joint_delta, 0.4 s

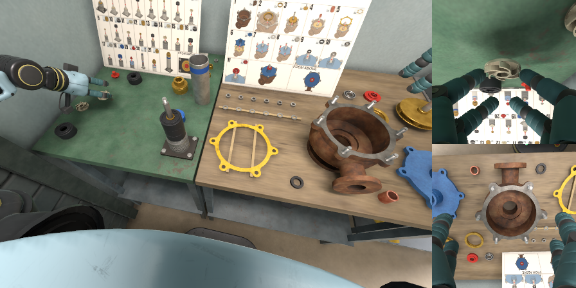R joints 137 61 -102 99 -62 115 132, 402 -298 1120, 0 0 -100, 0 100 0, 112, tips 19 -66 131, 19 66 131, -19 66 131, -19 -66 131. L joints 61 99 -73 103 92 -36 -90, 509 504 880, 67 -6 -74, 8 100 0, 37, tips 19 25 131, 19 -28 131, -19 -14 129, -19 15 129. Torso joints 604. Base. Camera 120 16 1290, 52 11 -85, 21 -98 0

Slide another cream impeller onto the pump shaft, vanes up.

R499500500501499499500500i500500500 L617536532585724321210485t500493498i500510498m500498500r500502500 B500500500
